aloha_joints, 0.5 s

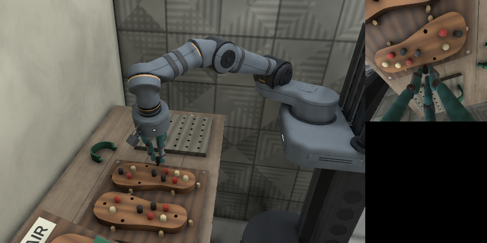R joints 27 -72 58 44 -41 106 81, 543 218 54, -2 -21 -98, 93 36 -10, 19. Torso joints 694. Camera 340 926 648, 15 -83 -54, -98 -17 0
[0.473, -1.263, 1.018, 0.769, -0.721, 1.851, 1.413, 0.15, 0.694]

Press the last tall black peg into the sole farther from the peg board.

[0.298, -1.106, 0.980, 0.742, -0.708, 1.787, 0.996, 0.14, 0.694]
